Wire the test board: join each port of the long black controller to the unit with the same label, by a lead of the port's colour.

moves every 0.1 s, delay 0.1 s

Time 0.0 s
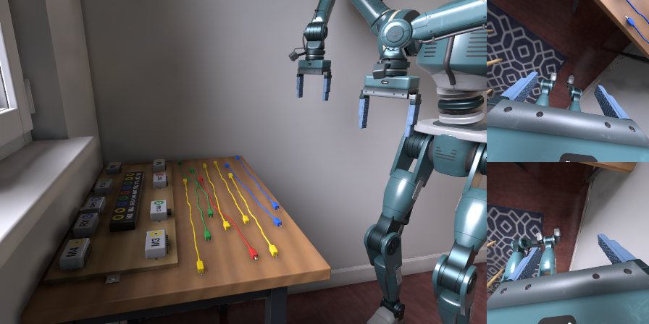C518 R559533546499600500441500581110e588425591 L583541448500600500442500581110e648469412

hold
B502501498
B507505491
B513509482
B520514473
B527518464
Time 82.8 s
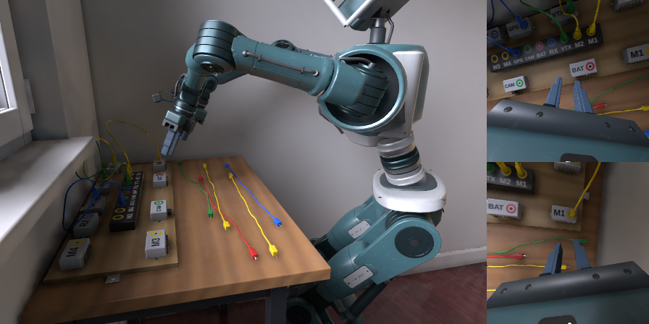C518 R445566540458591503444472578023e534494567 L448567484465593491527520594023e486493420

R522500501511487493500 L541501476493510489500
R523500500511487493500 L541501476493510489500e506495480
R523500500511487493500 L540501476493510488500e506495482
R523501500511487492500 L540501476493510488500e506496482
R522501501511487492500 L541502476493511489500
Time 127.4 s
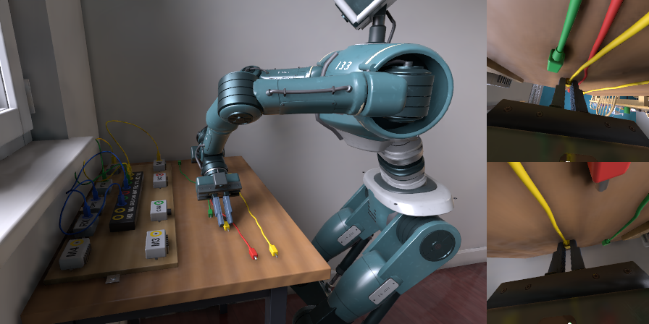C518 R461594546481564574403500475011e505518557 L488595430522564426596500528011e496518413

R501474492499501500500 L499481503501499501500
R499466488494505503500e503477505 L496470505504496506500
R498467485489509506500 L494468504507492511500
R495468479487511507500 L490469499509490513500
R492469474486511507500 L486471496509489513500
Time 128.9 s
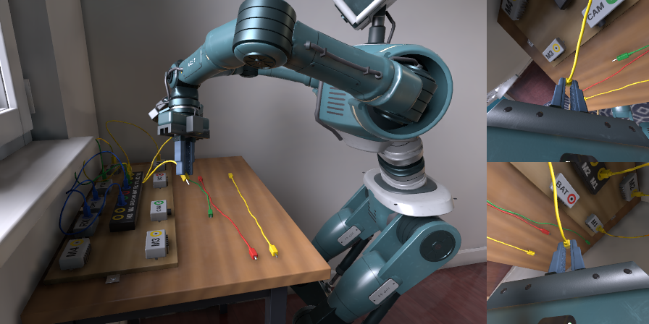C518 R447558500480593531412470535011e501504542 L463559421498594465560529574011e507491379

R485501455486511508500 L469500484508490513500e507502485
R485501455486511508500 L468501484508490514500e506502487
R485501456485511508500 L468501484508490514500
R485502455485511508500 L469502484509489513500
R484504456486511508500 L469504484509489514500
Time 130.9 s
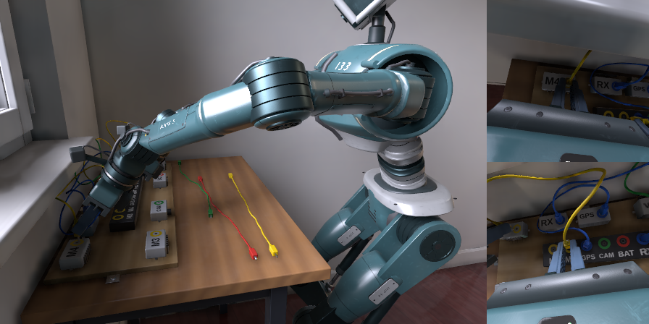C518 R421578436439577479468500595011e501526505 L416580400437577493487499599011e510511367

R500500500
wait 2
R501501500 L499500500
R501502499 L497501501
R501504499 L495502503
R500505499 L496503502
R500505500 L499503501
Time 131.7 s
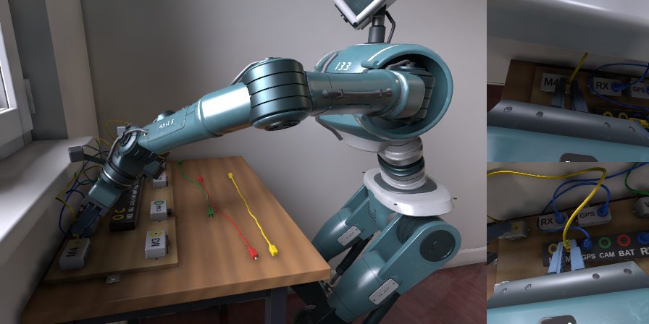C518 R421579436439577479468500595011e501527505 L414581400437577493487499599011e509511368

R500505500 L500504500
R500505500 L500506500
R501506500 L500506500
R501507501 L501507500
R501509501 L501509500
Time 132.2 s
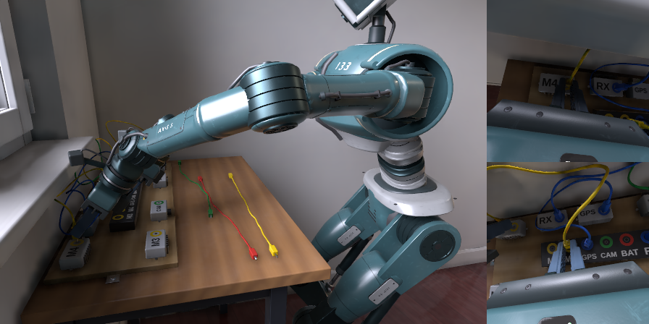C518 R421581436439576479468500595011e502528505 L414582401436577493488499599011e509513368

R501510501 L501510499
R501510501501500498500 L502511499500500498500
R501511501501500497500 L503512499500500497500
R502513502 L503515499500499496500
R502515502502501496500 L504517499
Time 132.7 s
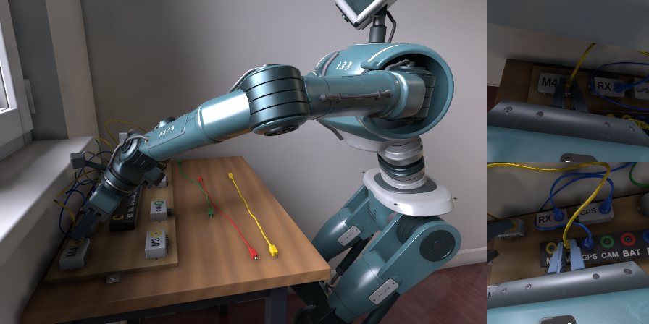C518 R421582436439576478467500595011e502529504 L414584401436576493488499599011e508514369

R502516502 L504518498500500495500
R502518502502500495500 L505521498500500494500
R503517503502500495500 L505522498500500494500
R503519503 L506524498500500493500
R503521503 L506525497
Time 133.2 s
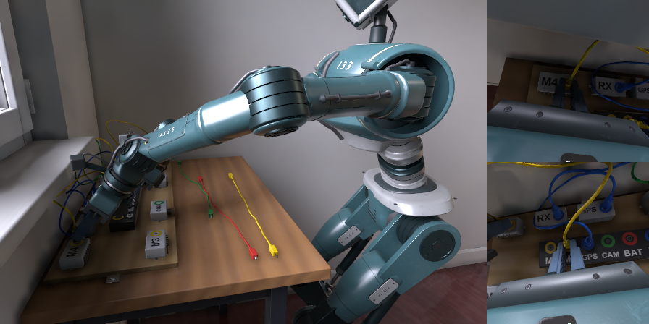C518 R421583436439576479467500595011e503530503 L414585401436577493487499599011e508515369

R498503499500500499500 L498503499500500500500
hold
R498503499500500499500 L498503499500500499500
hold
hold
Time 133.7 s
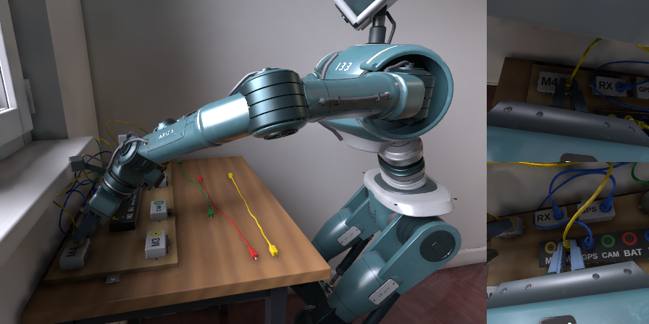C518 R421583436439577479467499595011e502530503 L414585401437577493488499599011e509515369

hold
R498501499 L498501499
R498499499 L498499499
R498498499
L498498499
hold
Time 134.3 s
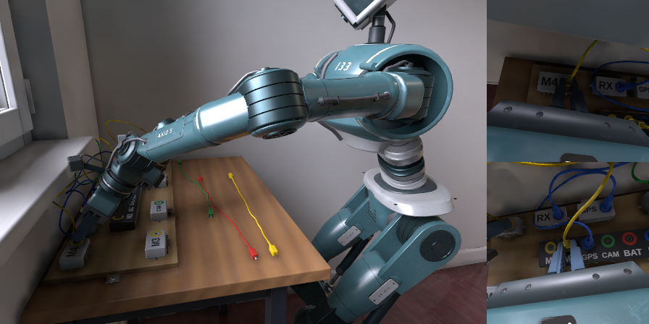C518 R421583436440577480467499595011e502530503 L414585401438578493488499599011e508514369

hold
R500500500500500500500
hold
hold
hold
R500500500500500500512 L498498499500500501512
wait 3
R502495501 L503496500
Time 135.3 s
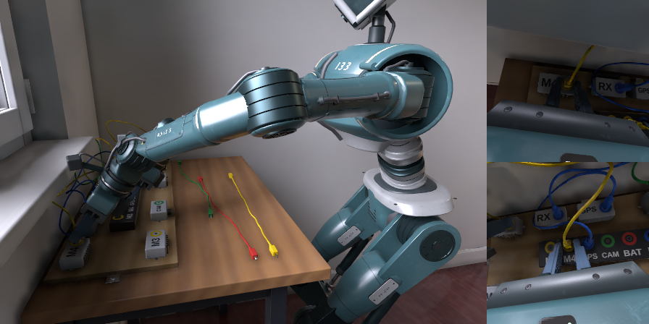C518 R421583436440577480467499595023e502530503 L413584400437577493488499599023e508514369

R508483503499500501500 L511485502
R514473506501498500500 L518475503499501499500
R517472510506493497500 L522473503496506494500
R518477513510489495500 L524477503494510490500
R516483518512488494500 L526482503493511488500
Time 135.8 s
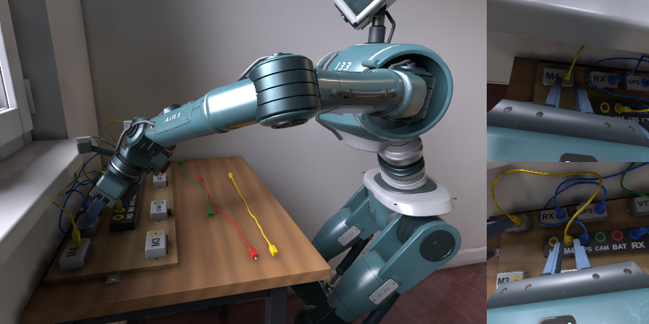C518 R429572440444581481459493591023e499522514 L423573401442581494496505600023e513507363

R515487522512487494500 L529486503493511488500e508483494
R514490526512487494500 L532489503493511488500e509483494
R514493528512488494500e498485520 L534491503493511488500
R514495529512488493500 L534493503493511488500
R514496529513487493500 L533495503493511489500
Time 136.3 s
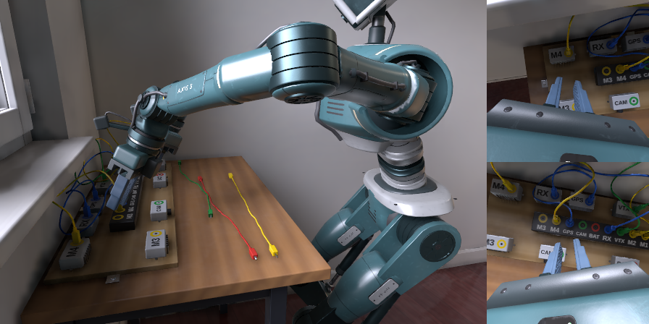C518 R436567452456589488440481578023e498515525 L439567403458590493517516597023e518499359

R514498529512487494500 L534497503493511489500
R514499529512488494500 L534498503493510488500
R514500529512488494500 L534499504493510488500
R514500529512488494500 L534500504493511488500
R514500529512488494500 L535501503493511489500e504492499
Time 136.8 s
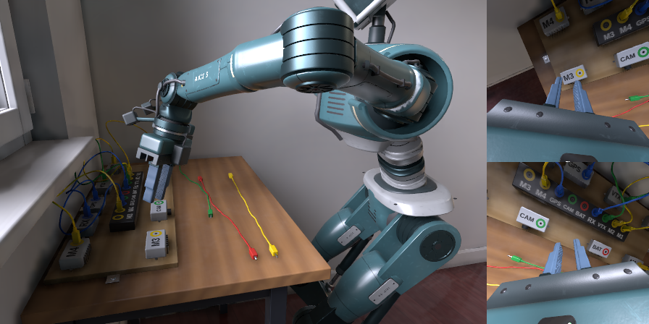C518 R445566470469595501420473554023e498512534 L459566404477596486542523588023e521497357

R514500529512488494500 L535501503493511489500
R514501529513488494500e503491513 L534502503493511488500
R514504529513487494500 L533504503493511488500
R513506528512487494500 L533506503493511488500
R513509527512488494500 L533509503493510488500
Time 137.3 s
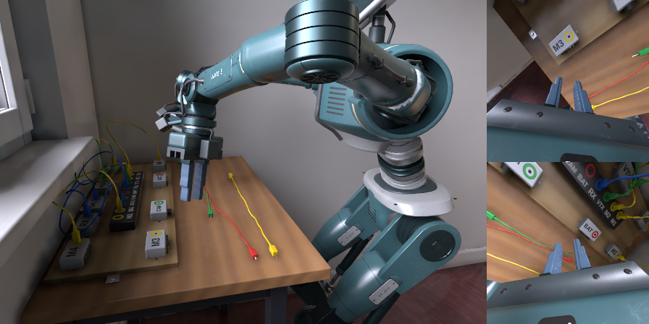C518 R452567484476596516408473529023e500509541 L476567405491597477562523575023e521494358

R513512526512488494500 L531513503493510489500
R513514526512488494500 L531516503493511489500
R513515526512488494500 L531517503493511488500e490502510
R512516525513488494500 L529517503493511488500e488502513
R511517522512488494500 L526518502493511489500e487505513
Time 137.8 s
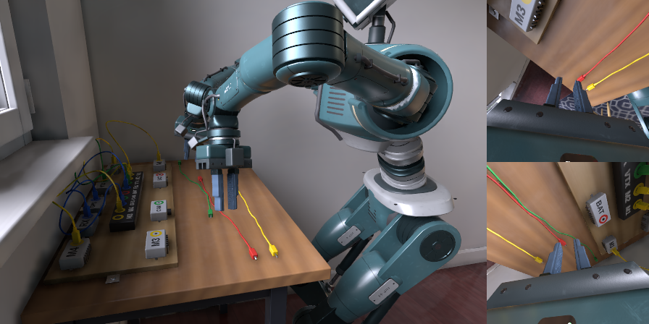C518 R459574498482593533402480502023e501510546 L493575406506593464580517557023e516495363

R509517518512488494500 L521519502493511489500e485508515
R506518512512488494500 L514519501493511489500e484509518
R503519506512487494500 L507519501493511489500
R501520502512487494500 L503520500493510489500
R501517500510490495500 L501517500495509490500
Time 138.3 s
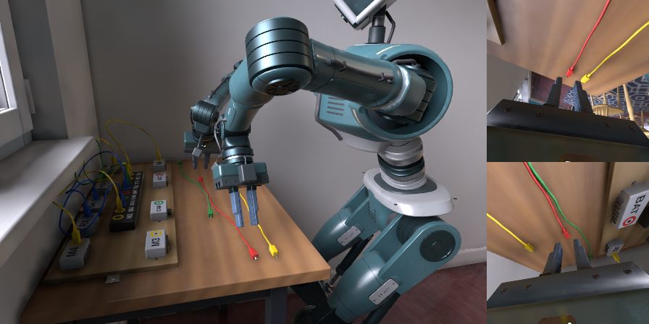C518 R462584505482585549403494476023e500514542 L501585407515585450593506537023e507501373

R500509499506495498500 L500509500497505495500
hold
L500500500500500500500
hold
hold
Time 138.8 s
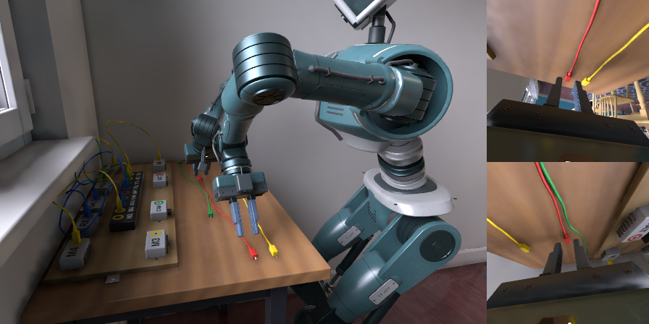C518 R462588505481582554405499469023e499515539 L501589407518582445595501531023e506503375

R499502504504499501500e499497494 L502502497496501499500
R498505508509499503500 L504505493491501497500
R498507509511500503500 L504507491489501496500
R498507509511500503500 L503507491489501496500
R498507508511499503500 L504507491489502496500
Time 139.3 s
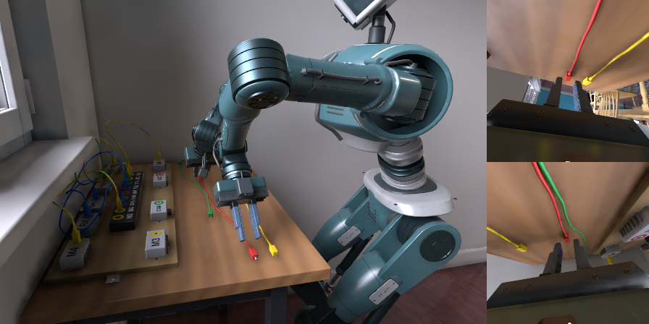C518 R461590509478572566405500468023e498516534 L503591403520572434596500530023e502506381

R498508507510499503500 L503508493490502497500
R499509506506500502500 L502509495494501498500
R499510505 L501509496
R499506503 L501506497
hold
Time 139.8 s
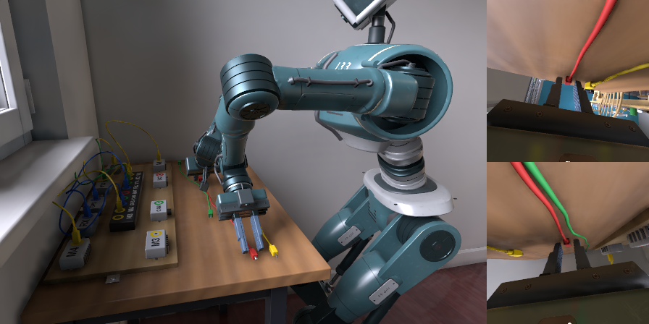C518 R461594512476565572405500468023e498520530 L504595401521564427596500528023e501511385

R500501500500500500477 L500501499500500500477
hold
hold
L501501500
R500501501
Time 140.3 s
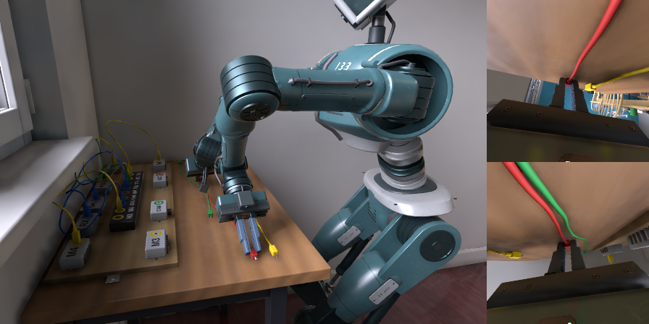C518 R460594512475565572405500468011e498520530 L504595401521564427596500528011e501511385

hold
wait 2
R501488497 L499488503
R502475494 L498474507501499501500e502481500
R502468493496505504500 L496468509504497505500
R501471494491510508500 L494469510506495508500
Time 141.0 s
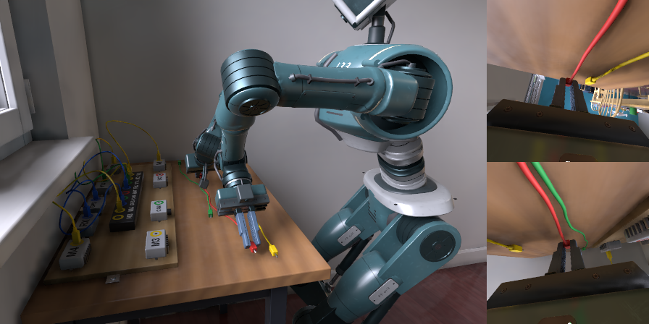C518 R461588510476565572405499468011e498515532 L503588403521566428596501529011e502504384

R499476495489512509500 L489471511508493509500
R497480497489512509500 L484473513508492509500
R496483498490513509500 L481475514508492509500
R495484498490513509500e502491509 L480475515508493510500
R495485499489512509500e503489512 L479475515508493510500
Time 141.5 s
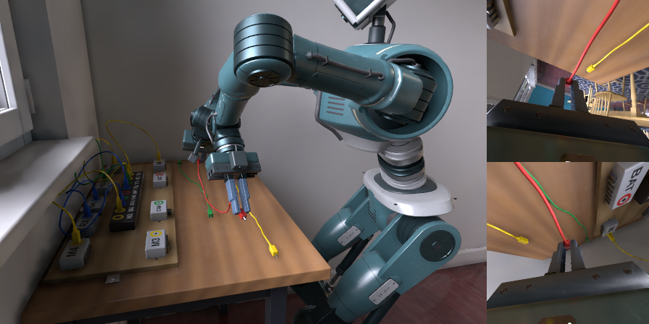C518 R460576508479575563403478493011e499509538 L496573409517579441590512542012e507494378

R496486499489512509500 L478476515508493510500
R495486499489512509500 L478477516508493510500
R495486498490512509500 L478479516508493510500
R495485499490512509500 L476483516508493510500e503490502
R495485499489512509500 L475487517508493510500
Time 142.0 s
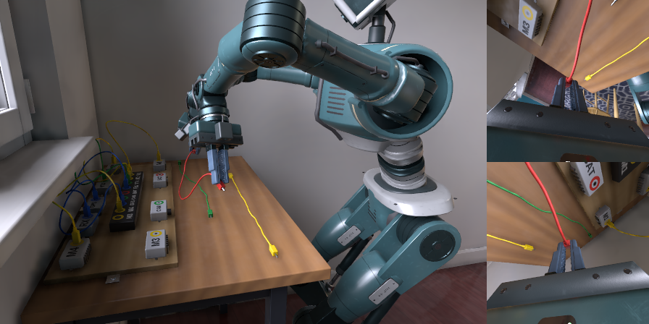C518 R458568507478583552409463520011e501506545 L484561418508589456580520556011e509488377

R495485499489512509500 L474492519508493510500
R495486498489513509500 L472496520508494510500
R495487498489513509500 L471498520508494510500
R494488498490512509500 L471499520508493510500
R491491498490512509500 L471500521509493511500
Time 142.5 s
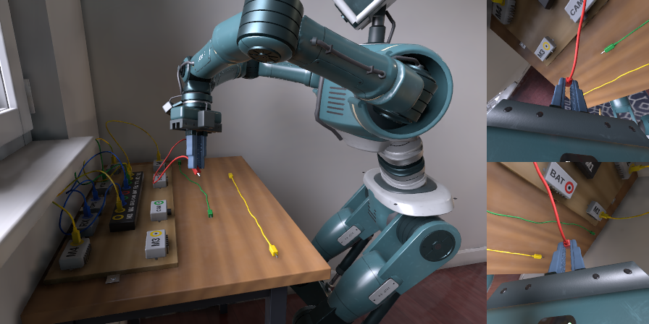C518 R455560506474588539425456549011e503504551 L469557429496595470568524569011e507489382

R489494497489512509500 L471501520509493511500e495501511
R488497496489512509500 L471500521508493510500
R487499496490512509500 L471500521508493510500
R485500496490512509500 L471501520508493510500
R485501496489512509500e501501503 L471502520508493510500
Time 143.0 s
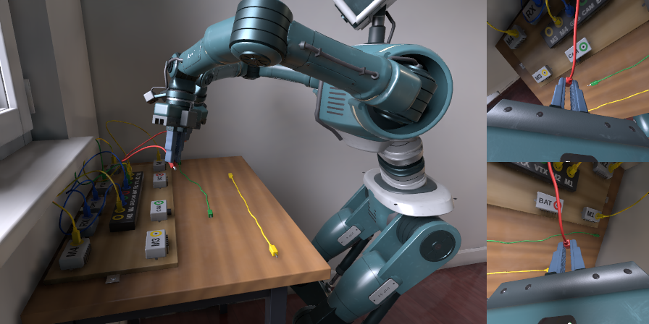C518 R449558504467590529446457572011e504506554 L453558440482597484553524581011e504491388

R485501496489512510500e501501503 L471503521508494511500
R486502496489512510500e500507503 L472505520508494511500
R487505495489512509500e500509503 L472507520508493510500
R488507496489512509500 L471509520508493510500
R488508497490512509500 L471510520508493511500
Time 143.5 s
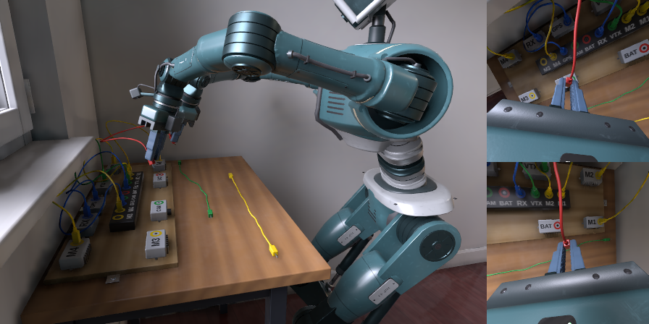C518 R441559502456588519472467590011e504509555 L438560452465594495538519591011e500496395

R489509496490512509500 L472510519509493511500
R489510497489512509500 L474510518509493510500
R489512497489512510500 L475511517508493510500e496511515
R490514498489513510500 L478514515508493510500e496511514
R491517499489513509500 L481517511508493511500
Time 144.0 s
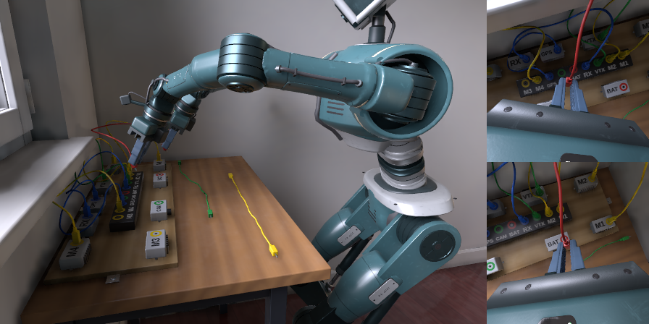C518 R435565500445582513498483599011e505515557 L424566462449586504522509597011e497503403

R492520500490512509500 L486520506508493511500
R493523500491511509500 L490523504507494510500
R494524501494507506500 L492524503505497506500
R494523501 L494523501502499502500
R496515500 L496514500
